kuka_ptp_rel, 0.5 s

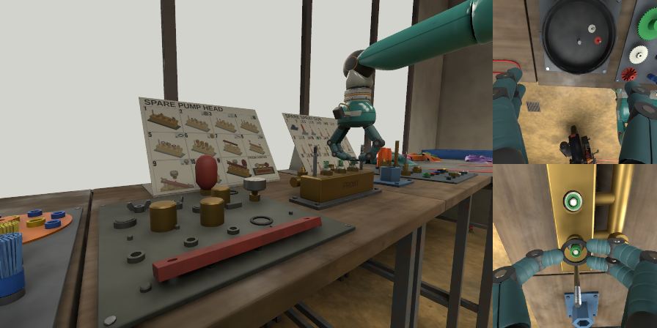R joints 85 112 -59 82 108 -86 -4, 455 -588 81, 1 0 -100, 100 0 1, 26, tips 0 -22 130, 12 21 131, -12 21 131. L joints 64 130 -28 101 -56 90 -81, 400 484 192, 0 0 -100, 0 -100 0, 126, tips 0 75 145, 12 -74 147, -12 -74 147. Torso joints 309. Base. Head -34 6. Camera 162 -52 128, 82 -56 -10, -57 -82 0

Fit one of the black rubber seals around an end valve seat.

R: PTP_REL {A1 -1.18, A2 -0.19, A3 -0.85, A4 0.50, A5 0.24, A6 2.13, A7 0.04}
R: GRIP(25.2)
